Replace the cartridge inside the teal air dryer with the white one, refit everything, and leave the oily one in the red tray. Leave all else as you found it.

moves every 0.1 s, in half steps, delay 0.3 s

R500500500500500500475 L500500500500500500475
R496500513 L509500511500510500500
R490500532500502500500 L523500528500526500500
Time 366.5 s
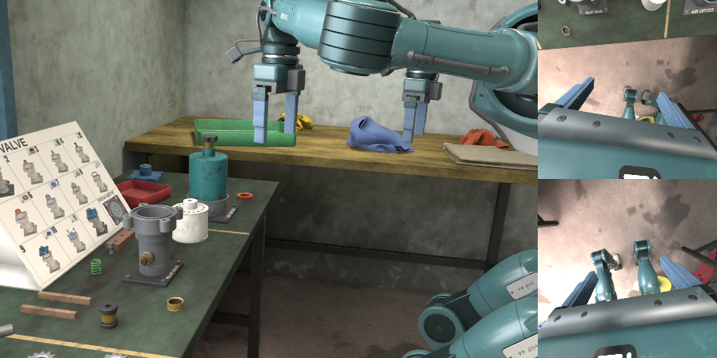C515 R581549525499600500545500589110e604504597 L504543478500600500545500589110e525498405

R483500560 L540500552500536500500
R476500583500504500500 L557500572500540500500
R472500596500506500500 L566500583500540500500
R468500601 L569500587500540500500e488490580
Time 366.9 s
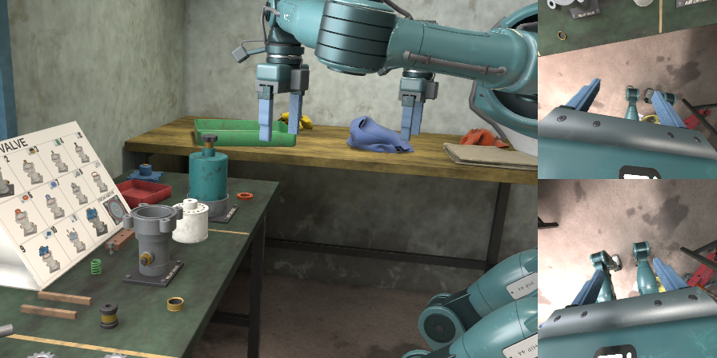C515 R580549528499600500546500589087e607504599 L506543480500600500553500585090e524498407

R468498603500504500500 L569500587500540500500
R468498603500506500500 L569500587502540501500
R470500604 L571500587503540499500
R470500602502504501500 L569500587501538498500
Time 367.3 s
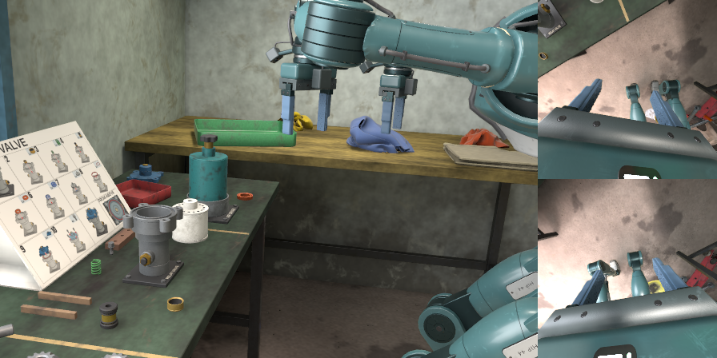C515 R573549550499600500549501587085e621505606 L521544499500600499578501563085e521497422

R470500602502506501500 L569500587500538500500
R468500603502506501500 L566500583502540501500e521492594
R468500603500504500500 L554500569502540501500e521490574
R468500603500504500500 L540500552502540501500
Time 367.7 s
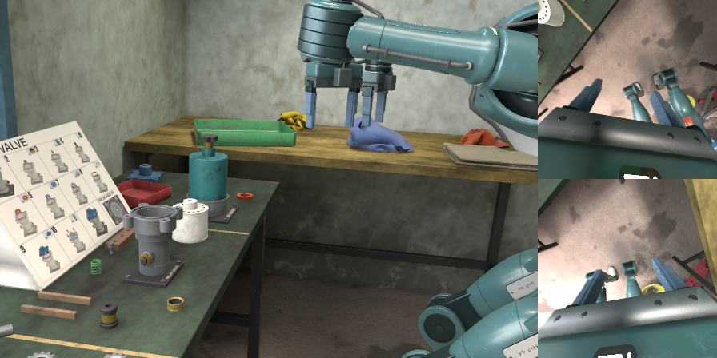C515 R566549572500600500552501585085e630506609 L535544518500600499592500538085e521497441

R469500599502506501500 L524502531500552500500
R470498595 L509500511500574500500
R475498580502504501500 L500500500500590500500
R480500557 L498500499502594501500
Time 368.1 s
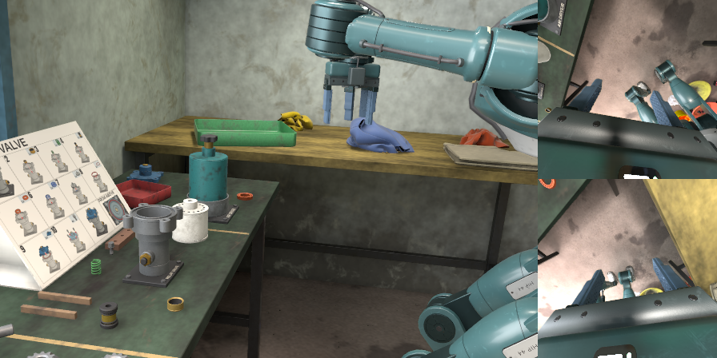C515 R559549594500600499555501583085e632506610 L546544532500600500600500508085e525495458

R487500534 L500500500500596500500
L500500500500596500500e500502500
L500500500500594500500
L498500499500594500500
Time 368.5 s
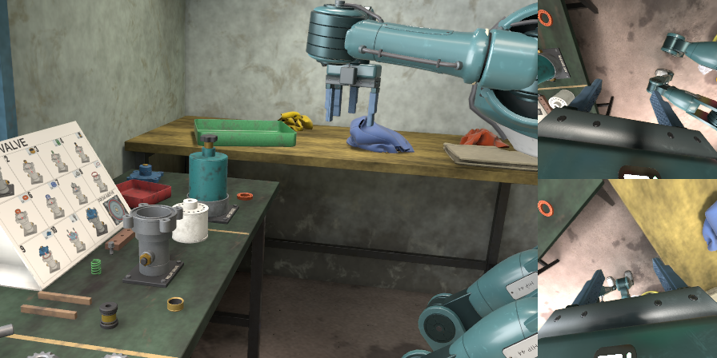C515 R554549609500600500557500582085e629506609 L546544532500600500585500447085e525498460

L500500500500596500500
L500500500502594501500
L500500500502594501500e499502497
L500500500499594502500
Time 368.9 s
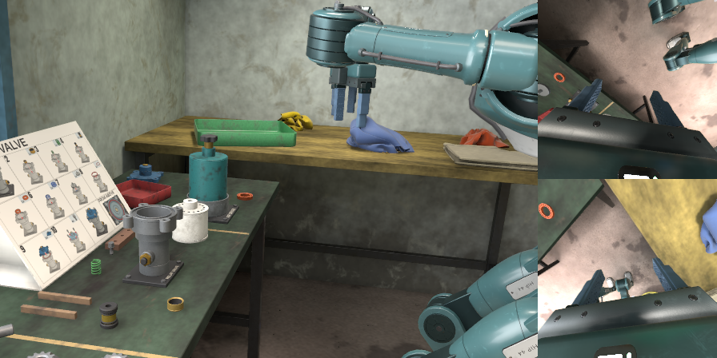C515 R553549610500600500557500582085e628506609 L546544532500600500531500405085e525499460

L500500500499572502500
L500500500500534500500
hold
L500500500
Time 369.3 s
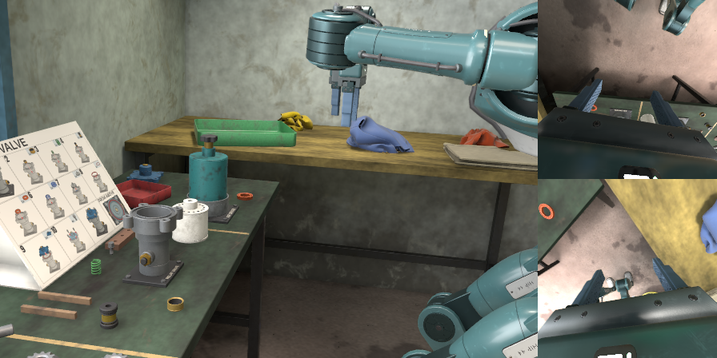C515 R553549610500600500557500582085e628505609 L546544532500600500464500407085e525500460

L500500500500500500500
B503500502
B511499506
B523499513
B535498519
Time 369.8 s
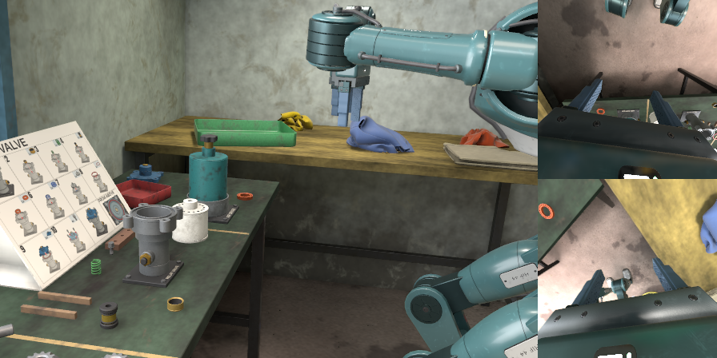C515 R553549610500600500557500582085e628506609 L546544532500600500457500410085e525500460

B546498525
B554498530
B560498534
B564498536
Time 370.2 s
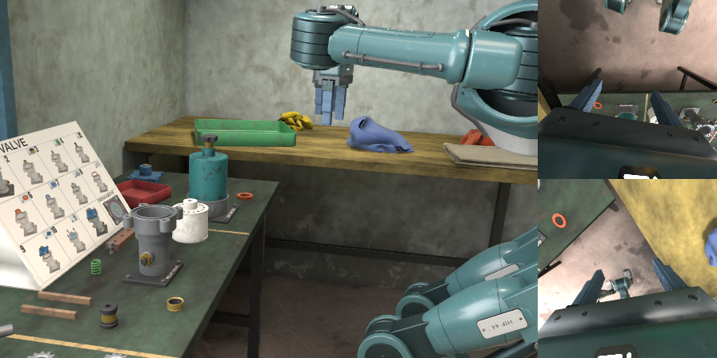C515 R542548611499600500554500584085e617506613 L537544533500600500460500408085e518500461

B566498537
B567498537
R500500500 B565499537
B561499535
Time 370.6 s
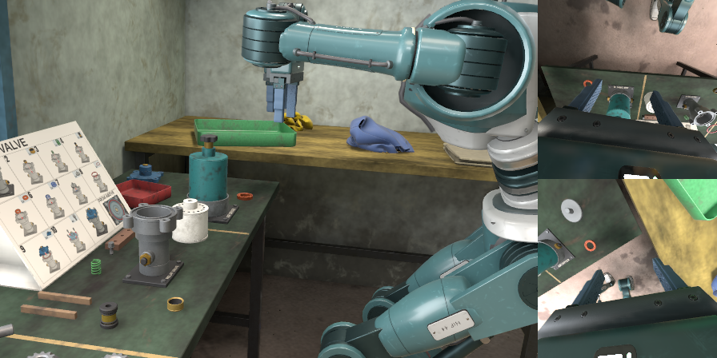C515 R502549613500600500545500589085e582506622 L506544536500600500470500405085e498500461

B555498531
B547498526
B538498521
B527499516
